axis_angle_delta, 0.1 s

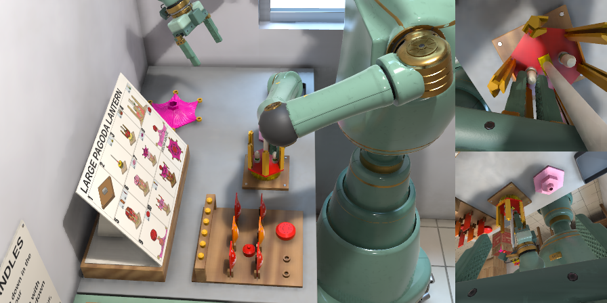R 481 -170 297, -45 28 -85, -55 -84 2, 110. L 314 30 77, 12 11 -99, 68 -73 0, 13. Base. Camera 475 1182 1220, -2 -72 -70, -100 7 -5

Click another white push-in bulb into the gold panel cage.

right position: 0.1 0.0 -0.1
left position: 0.0 0.0 -0.2; rotation: -0.13 0.98 -0.12 0.1; gripper: 0.0
base: 0.0 0.0 0.0
